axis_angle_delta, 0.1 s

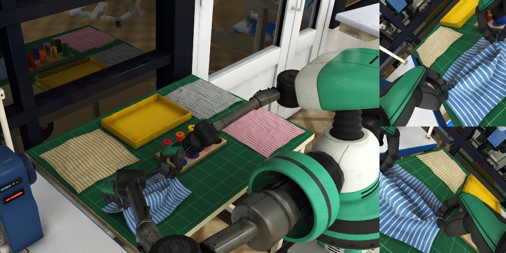R 502 157 860, -1 2 -100, 98 22 0, 0, tips 16 42 123, 25 56 125, 7 57 125, -10 43 56, -22 42 51. L 487 350 860, 0 -4 -100, -98 19 -1, 0, tips 17 -45 122, 24 -57 124, 5 -56 124, -10 -43 56, -22 -42 51. Base. Camera -272 853 1764, 58 -58 -57, -68 -73 4

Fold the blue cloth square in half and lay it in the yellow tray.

right position: 0.1 -0.2 1.5; thumb: 0.1 1.6 -0.7; index: -0.3 -0.9 -0.4; middle: -0.1 -0.9 -0.4; ring: 0.0 0.0 0.0; little: 0.0 0.0 0.0
left position: 0.1 0.0 1.5; rotation: 1.00 -0.09 0.02 0.8; thumb: 0.0 -1.2 -0.5; index: -0.2 0.8 -0.3; middle: 0.0 0.6 -0.3; ring: 0.0 0.0 0.0; little: 0.0 0.0 0.0
base: 0.0 0.0 0.0
